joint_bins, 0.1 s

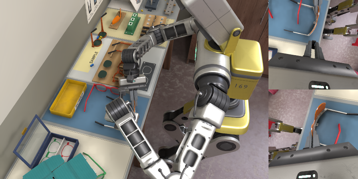R joints 53 13 -64 104 -105 82 -33, 332 97 49, -19 53 -83, 93 36 2, 2. L joints 33 65 -19 124 -81 101 -47, 337 248 122, -3 -38 -93, -100 9 0, 12. Torso joints 342. Base. Camera 202 827 1040, 11 -63 -77, -98 -18 1

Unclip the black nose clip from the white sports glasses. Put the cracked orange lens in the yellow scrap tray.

130 128 129 129 130 130 129 1 128 128 128 128 128 128 128 1 128 128 128 128
